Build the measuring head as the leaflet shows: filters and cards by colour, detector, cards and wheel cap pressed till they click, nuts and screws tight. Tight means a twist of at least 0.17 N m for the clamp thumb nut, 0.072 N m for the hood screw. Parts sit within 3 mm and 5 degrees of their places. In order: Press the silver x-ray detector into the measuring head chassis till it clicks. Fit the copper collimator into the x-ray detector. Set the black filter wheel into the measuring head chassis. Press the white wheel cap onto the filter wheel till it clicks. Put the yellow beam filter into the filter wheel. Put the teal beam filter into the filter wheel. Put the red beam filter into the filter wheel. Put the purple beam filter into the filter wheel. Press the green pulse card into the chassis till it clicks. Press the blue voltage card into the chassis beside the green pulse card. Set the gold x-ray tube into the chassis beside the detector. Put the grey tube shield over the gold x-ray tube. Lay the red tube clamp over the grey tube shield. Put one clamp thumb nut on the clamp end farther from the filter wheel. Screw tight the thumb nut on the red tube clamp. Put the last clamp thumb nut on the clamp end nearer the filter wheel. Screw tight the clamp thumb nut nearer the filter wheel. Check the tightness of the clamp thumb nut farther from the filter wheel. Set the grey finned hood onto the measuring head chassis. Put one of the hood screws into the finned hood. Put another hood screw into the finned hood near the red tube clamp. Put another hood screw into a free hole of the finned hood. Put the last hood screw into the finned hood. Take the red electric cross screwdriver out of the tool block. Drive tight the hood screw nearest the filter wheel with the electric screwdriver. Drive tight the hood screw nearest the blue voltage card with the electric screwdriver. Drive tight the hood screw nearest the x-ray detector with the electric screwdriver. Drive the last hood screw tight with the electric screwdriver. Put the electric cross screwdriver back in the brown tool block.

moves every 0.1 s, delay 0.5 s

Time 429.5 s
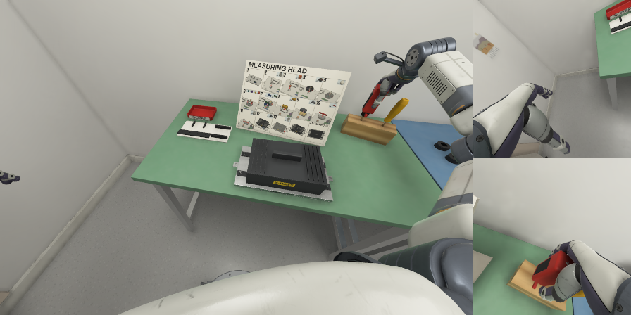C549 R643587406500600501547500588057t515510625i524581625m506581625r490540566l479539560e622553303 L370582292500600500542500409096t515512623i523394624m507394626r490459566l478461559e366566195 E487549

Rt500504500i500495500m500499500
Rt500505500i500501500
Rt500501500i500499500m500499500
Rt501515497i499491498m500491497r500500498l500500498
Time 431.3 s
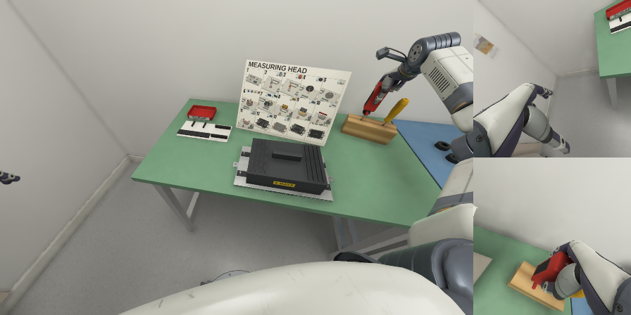C549 R643581406500600500548500588036t516520624i524571625m506571625r490541558l478541553e621551304 L370582292500600500542500409096t515512623i523394624m507394626r490459566l478461559e366566195 E487549

R499477500r499501499
R500484500
R499492500
hold
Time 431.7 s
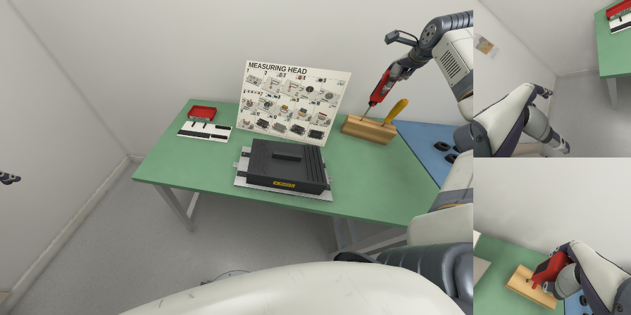C549 R643570406500600500548500588036t515520624i524571625m506571625r490542557l478541551e619547306 L370583292500600499542500409096t515512623i523394624m507394626r490459566l478461559e366566195 E487549

hold
hold
hold
hold
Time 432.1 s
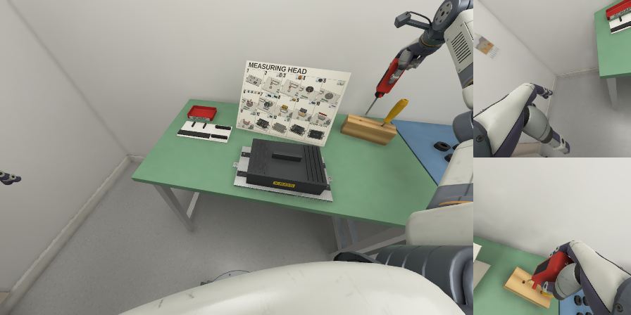C549 R643563406500600500547499588036t515520624i524571625m506571625r490542556l478542551e617544308 L370583292500600499542500409096t515512623i523394624m507394626r490459566l478461559e366566195 E487549

R499498499
hold
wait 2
R494500494500499500500
R487502487500498501500
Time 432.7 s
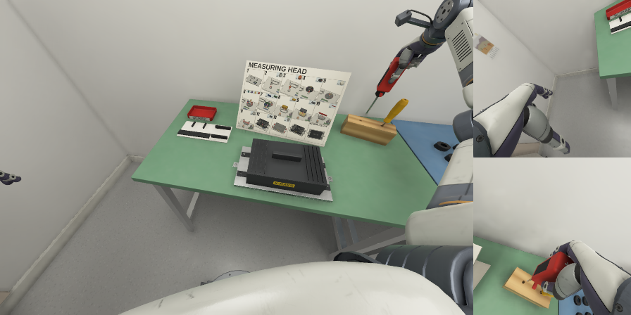C549 R643563406500600500547499588036t515520624i524571625m506571625r489543556l478542551e617544308 L370583292500600500542500409096t515512623i523394624m507394626r490459566l478461559e366566195 E487549

R479504479500497501500
R472505473500496501500
R466507468499495501500
R463508465499494501500
R462507465500494501500
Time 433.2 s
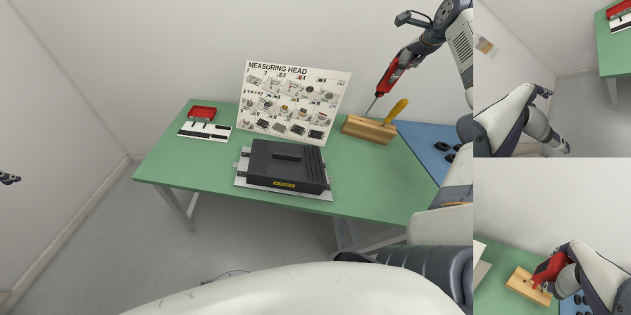C549 R640564403500600500546500589036t515520624i524571625m506571625r489543556l478542551e620546305 L370583292500600499542500409096t515512623i523394624m507394626r490459566l478461559e366566194 E487549

R462507465499494501500
R462508464499494502500
R462509464499494502500
R462508464499494501500
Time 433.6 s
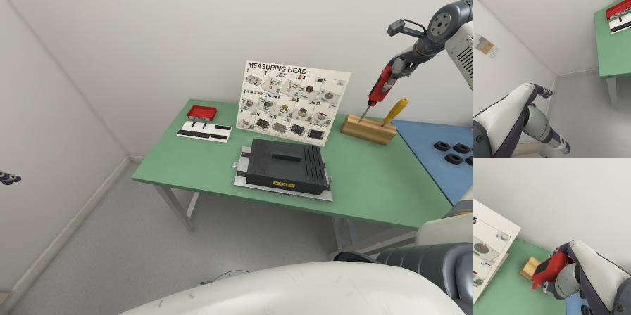C549 R627567391500600500540500592036t515520624i524571625m506571625r489543556l478542551e629550292 L370583292500600500542500409096t515512623i523394624m507394626r490459566l478461559e366566195 E487549

R462508465499494501500
R462508465499494502500
R462508465499494502500
R465507467499495501500e504503489
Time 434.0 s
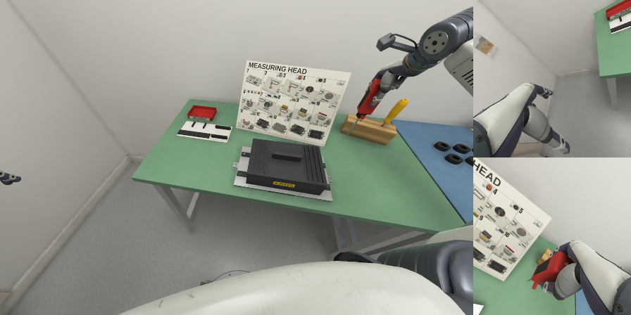C549 R608572373499600500531501595036t515520624i524571625m506571625r489543556l478542551e634552280 L370583292500600500542500409096t515512623i523394624m507394626r490459566l478461559e366566195 E487549

R469507472499495501500e503504492
R478509481e502503494
R488510489500498501500e502501495
R495507495e502500497
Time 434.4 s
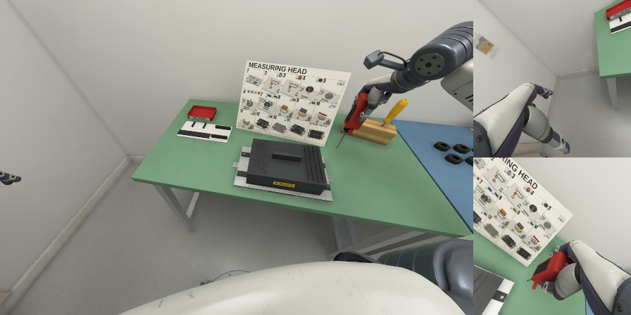C549 R592576358498600499523501597036t515520624i524570625m506571625r489543556l478542551e637553272 L370583292500600500542500409096t515512623i523394624m507394626r490459566l478461559e366566195 E487549

Re501500499
hold
hold
R500502501
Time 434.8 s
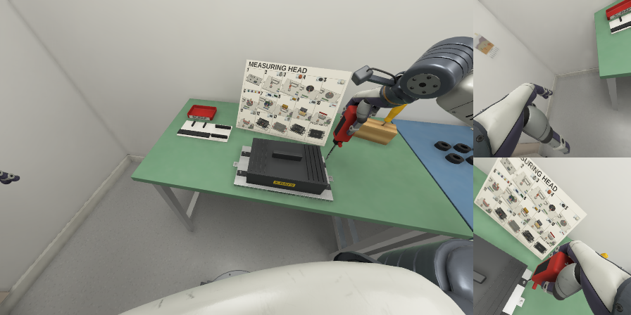C549 R585580351497600499519502598036t515520624i524570625m506571625r489543556l478542551e637553269 L370582292500600500542500409096t515512623i523394624m507394626r490459566l478461559e366566195 E487549

R501505501
R501506501
R500504500
R500503500
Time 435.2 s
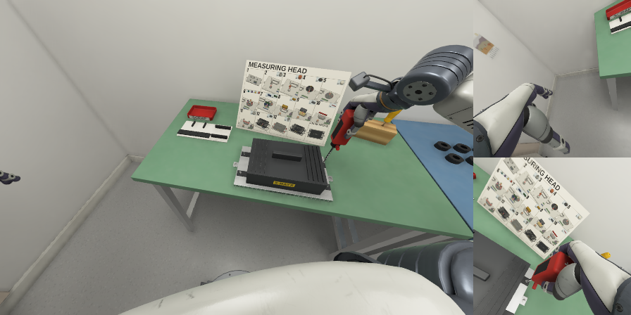C549 R584580351497600499518502598036t515520624i524570625m506571625r489543556l478542551e637553269 L370582292500600500542500409096t515512623i523394624m507394626r490459566l478461559e366566195 E487549

R500502500
R500503500
R500504500
R500505500
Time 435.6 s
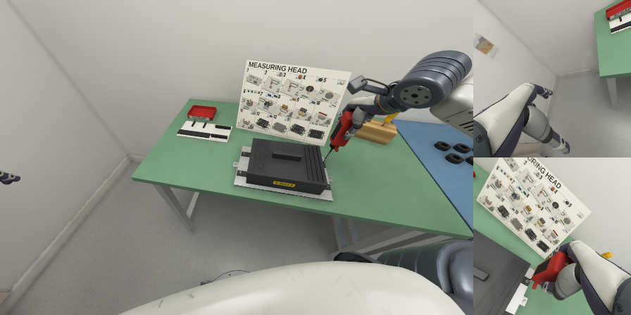C549 R585583351496600499518502598036t515520624i524570625m506571625r489543556l478542551e637553268 L370582292500600500542500409096t515512623i523394624m507394626r490459566l478461559e366566195 E487549

R500506500
hold
R501506500
hold
hold
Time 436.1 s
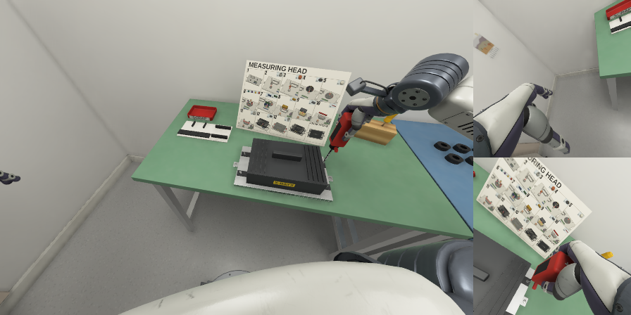C549 R585583351496600499519502598035t515520624i524570625m506570625r489543556l478542551e638553268 L370582292500600500542500409096t515512623i523394624m507394626r490459566l478461559e366566195 E487549

hold
R500507500
hold
R501507500
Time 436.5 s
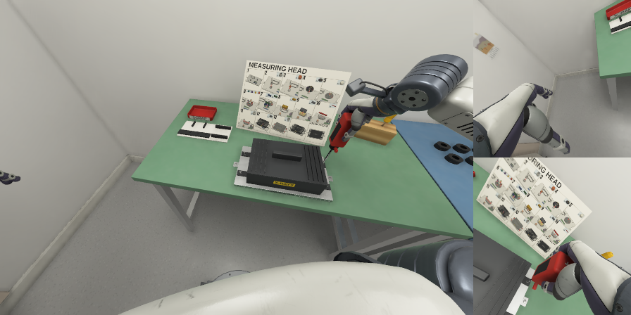C549 R585583351496600499519501598035t515520624i524570625m506570625r489543556l478542551e638553268 L370582292500600500542500409096t515512623i523394624m507394626r490459566l478461559e366566195 E487549

hold
hold
hold
hold
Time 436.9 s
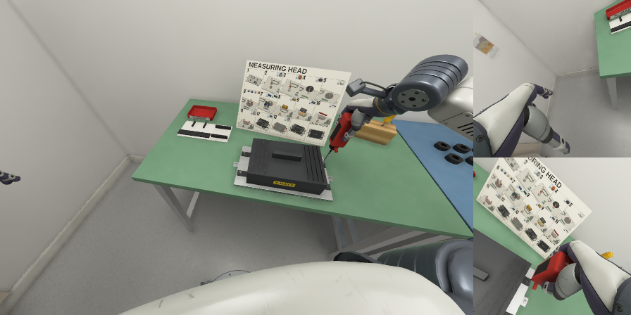C549 R585583351496600499518501598035t515520624i524570625m506571625r489543556l478542551e638553268 L370582292500600500542500409096t515512623i523394624m507394626r490459566l478461559e366566195 E487549

R500507500
hold
R501507500
hold
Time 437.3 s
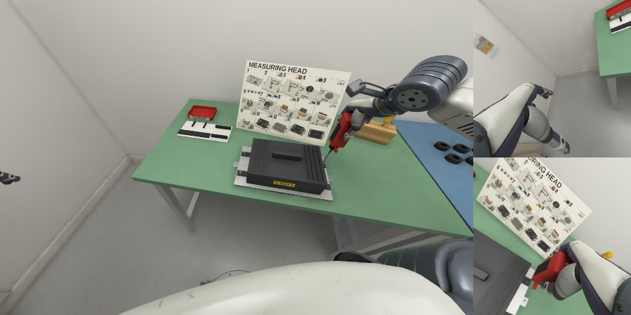C549 R585583352496600499518501598035t515520624i524570625m506571625r489543556l478542551e638553268 L370582292500600500542500409096t515512623i523394624m507394626r490459566l478461559e366566195 E487549

R501507500
hold
R501508500
hold
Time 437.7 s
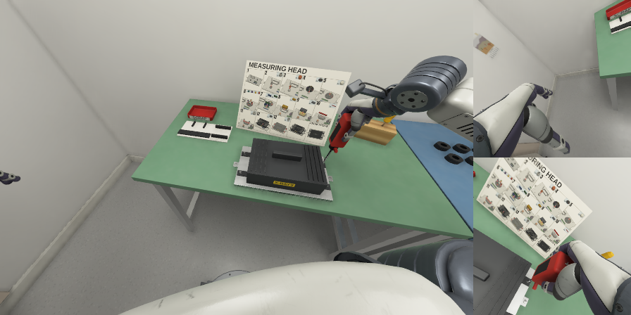C549 R585584352496600499518501598035t515520624i524570625m506571625r489543556l478542551e638553268 L370582292500600500542500409096t515512623i523394624m507394626r490459566l478461559e366566195 E487549

hold
hold
hold
hold
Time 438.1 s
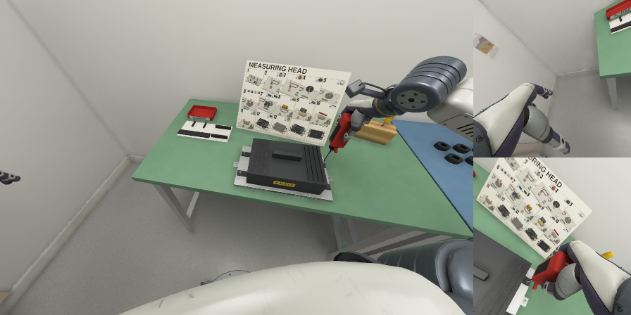C549 R585584352496600499518501598035t515520624i524570625m506571625r489543556l478542551e638553268 L370582292500600500542500409096t515512623i523394624m507394626r490459566l478461559e366566195 E487549

hold
hold
hold
hold
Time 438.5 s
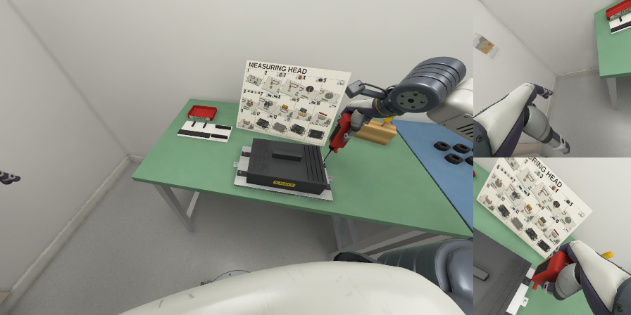C549 R585584352496600499518501598035t515520624i524570625m506571625r489543556l478542551e638553268 L370582292500600500542500409096t515512623i523394624m507394626r490459566l478461559e366566195 E487549

Rt505541484i497478493m500481493
hold
R501506500
Rt511541484i497481494
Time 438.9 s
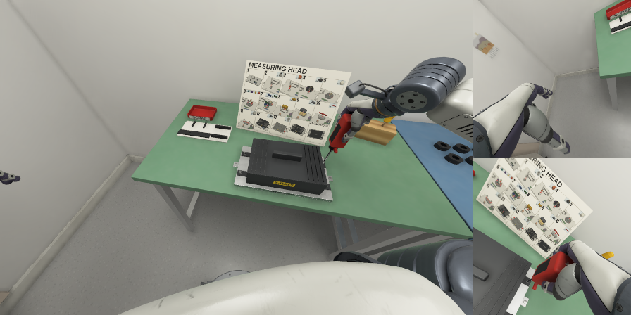C549 R585584352496600499518501598035t515520624i524570625m506571625r489543556l478542551e638553268 L370582292500600500542500409096t515512623i523394624m507394626r490459566l478461559e366566195 E487549

Rt514542484
hold
Rt516542484m496480492
hold
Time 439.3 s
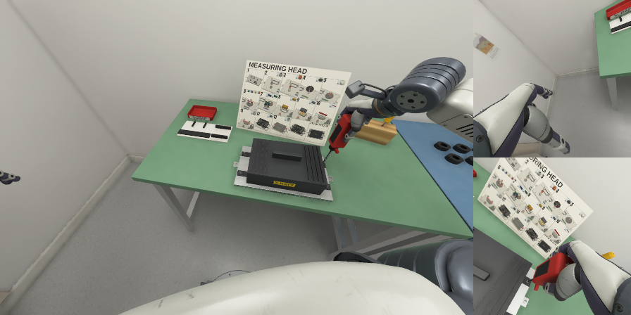C549 R584584352496600499517502598035t509519624i525568625m508571625r489543556l478542551e638553268 L370582292500600500542500409096t515512623i523394624m507394626r490459566l478461559e366566195 E487549

Rt518543483i496483494
hold
hold
R503503500499497498500t519543483m498479492
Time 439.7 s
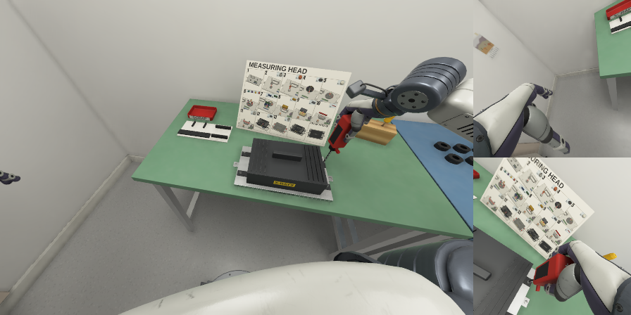C549 R584584352495600499516502599035t508519624i525567625m508571625r489544556l478542551e638553267 L370582292500600500542500409096t515512623i523394624m507394626r490459566l478461559e366566195 E487549

R503501500499491498500
R502499501500489499500
R501499501500489499500t517543483i497481494
R501498501500489500500
R500498500500490500500
R499498500500491500500i497479493m497481493
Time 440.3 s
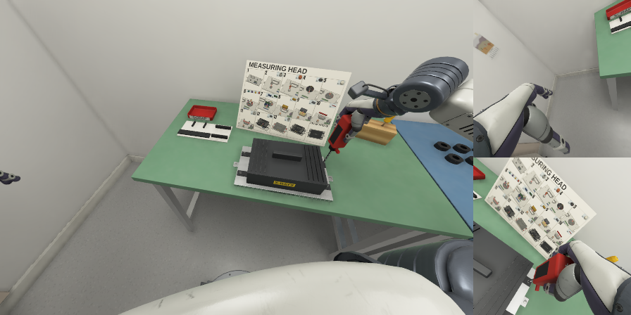C549 R584584351496600498505502600036t513519624i524568625m508571625r489543556l478541551e638553266 L370582292500600500542500409096t515512623i523394624m507394626r490459566l478461559e366566195 E487549

R499498500500491500500
R499497500500492500500t507543483m498483494
R499496499500494500500
R499492499500497500500
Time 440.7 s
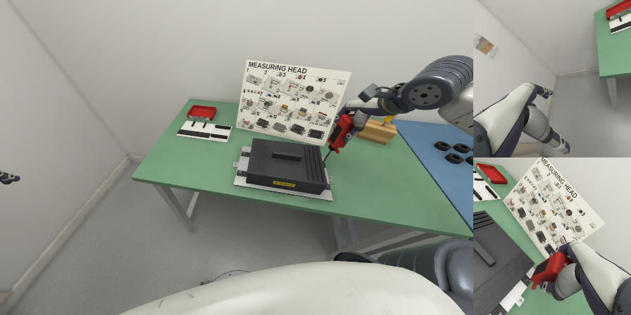C549 R585584351497600497489502599036t519519624i524569625m508569625r489543556l478541551e638554264 L370582292500600500542500409096t515512623i523394624m507394626r490459566l478461559e366566195 E487549

R499488498500499500500t503543484
R498486495501498500500
R497489489500496500500t495541484i498478493m501483492e502503496
R496496482499493500500e502505489
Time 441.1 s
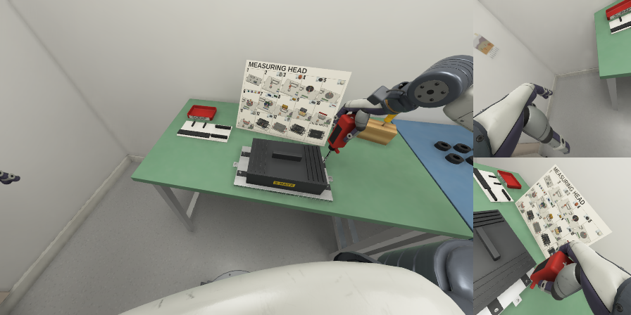C549 R584584351498600497476502597035t523519624i523570625m505568625r489543556l478541551e638554263 L370582292500600499542500409096t515512623i523394624m507394626r490459566l478461559e366566195 E487549

R496499475499491500500e502505481
R494499468500488500500e501506474
R493498465500486500500t501540484m499480491
R493498466500486501500
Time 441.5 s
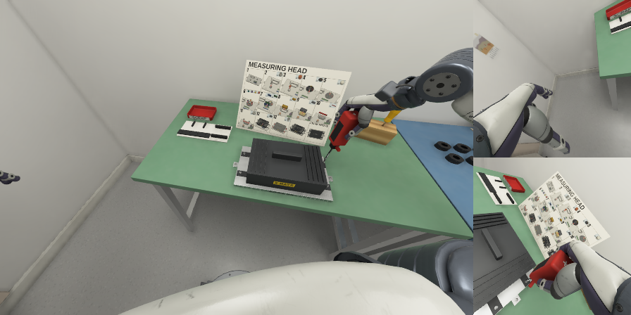C549 R584580349498600498472501596034t524520624i523571625m505568625r489543556l478541551e639554263 L370582292500600500542500409096t515512623i523394624m507394626r490459566l478461559e366566195 E487549

R494499472499489501500
R495500479499492500500t503541484i498479493m498480491
R497501487500494500500
R499501493
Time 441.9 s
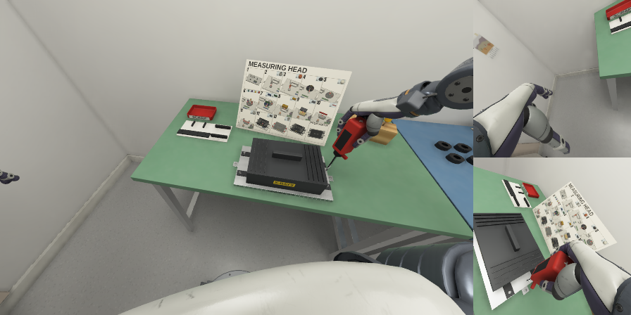C549 R581579335498600498454501589035t519520624i523571625m507570625r489543556l478541551e639556253 L370582292500600500542500409096t515512623i523394624m507394626r490459566l478461559e366566195 E487549

hold
Rt503541484
hold
hold
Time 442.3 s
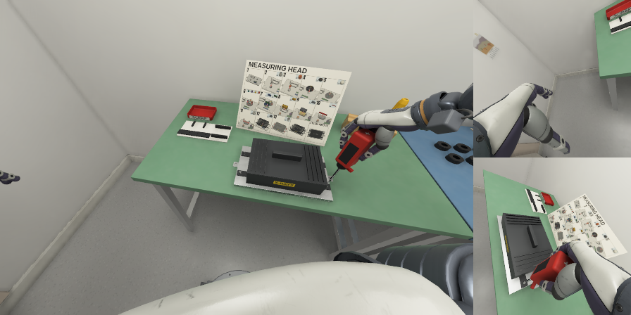C549 R579580327499600498444501583035t520520625i523571625m506569625r489543556l478541551e639558245 L370582292500600500542500409096t515512623i523394624m507394626r490459566l478461559e366566195 E487549

hold
R501502501500499500500
R502505502
R502505501
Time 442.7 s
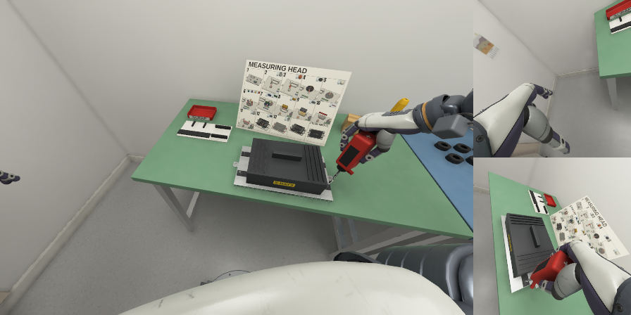C549 R579580326498600497444501583035t521520625i522571625m506569625r489543556l478541551e639558245 L370582292500600500542500409096t515512623i523394624m507394626r490459566l478461559e366566195 E487549

R501504500
R500503500
R500502500
R500502500
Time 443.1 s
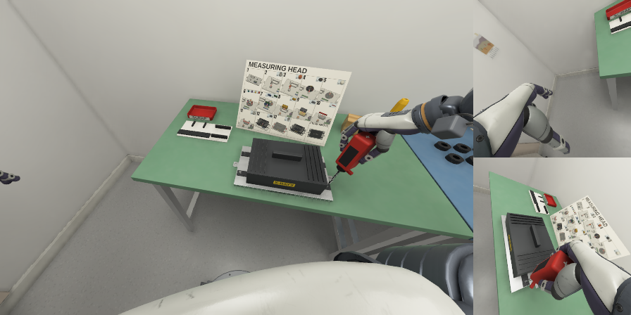C549 R580581327498600497443501582035t522520625i522571625m506568625r489543556l478541551e639558244 L370582292500600500542500409096t515512623i523394624m507394626r490459566l478461559e366566195 E487549

R500504500t503541484m500482492
R500505499
R500506499
R500506500
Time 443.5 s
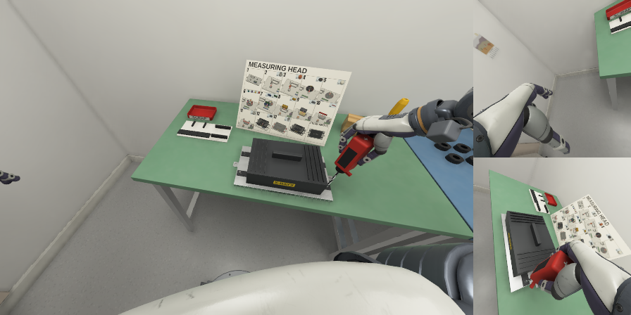C549 R580583327498600497443501582035t522520624i522571625m506568625r489543556l478541551e639558244 L370582292500600500542500409096t515512623i523394624m507394626r490459566l478461559e366566195 E487549

R501507500
Rt498541484m499483493
hold
R501506500
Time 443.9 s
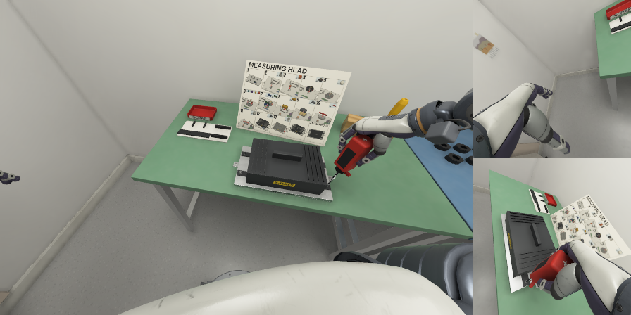C549 R580583327498600498443501582034t525520624i522571625m506567624r489543556l478541551e639558244 L370582292500600500542500409096t515512623i523394624m507394626r490459566l478461559e366566195 E487549

Rt497540485m499484494
hold
R501507500
hold
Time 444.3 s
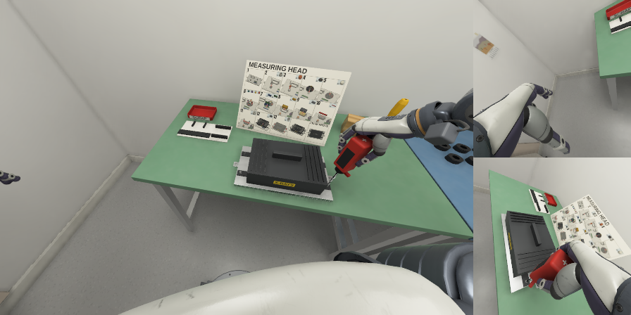C549 R580583327498600498443501582034t526520624i522571625m506567624r489543556l478541551e639558244 L370582292500600500542500409096t515512623i523394624m507394626r490459566l478461559e366566195 E487549

hold
Rt496540485
hold
R501507500
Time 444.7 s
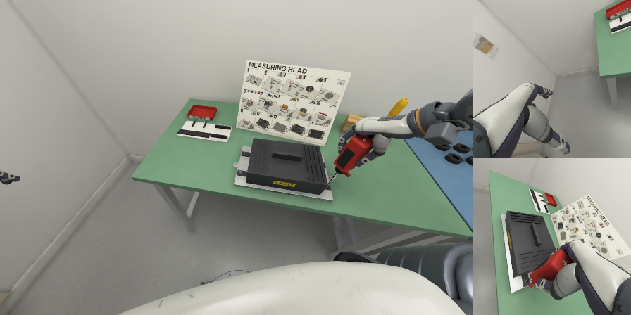C549 R580583327498600498443501582034t525520624i522571625m505567624r489543556l478541551e639558244 L370582292500600500542500409096t515512623i523394624m507394626r490459566l478461559e366566195 E487549

hold
hold
R501507500
hold
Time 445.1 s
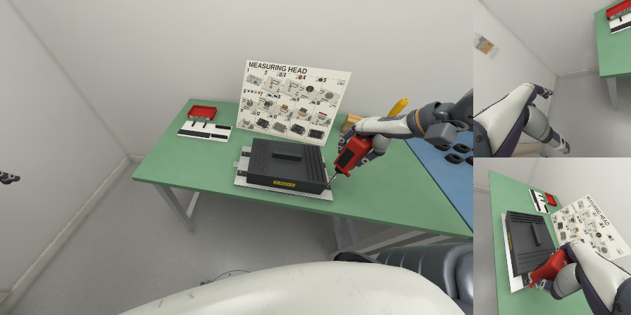C549 R580583327498600498443501582034t524520624i522571625m505568625r489543556l478541551e639558244 L370582292500600500542500409096t515512623i523394624m507394626r490459566l478461559e366566195 E487549

R501507500
hold
R501507500
hold
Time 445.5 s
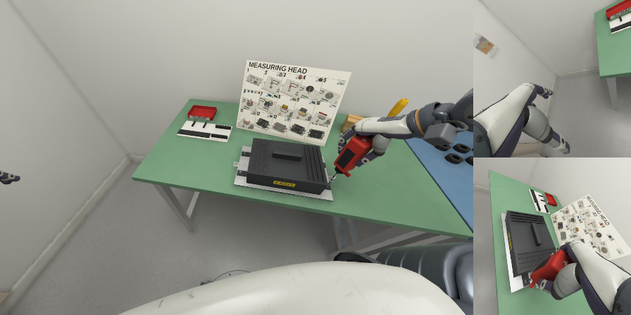C549 R580584327498600498443501582034t523520624i522571625m505568625r489543556l478541551e639557243 L370582292500600500542500409096t515512623i523394624m507394626r490459566l478461559e366566195 E487549

R500507500
hold
R501507500
hold
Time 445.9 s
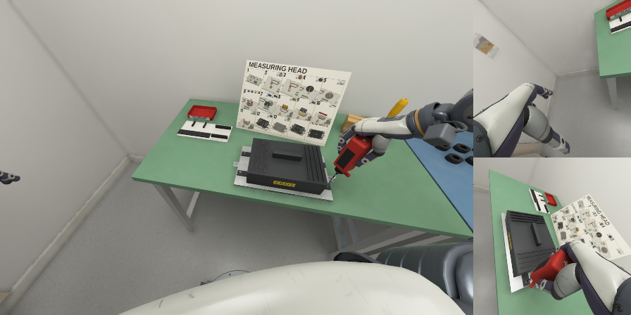C549 R580584328498600498443501582034t523520624i522571625m505568625r489543556l478541551e639557243 L370582292500600500542500409096t515512623i523394624m507394626r490459566l478461559e366566195 E487549

hold
hold
hold
hold
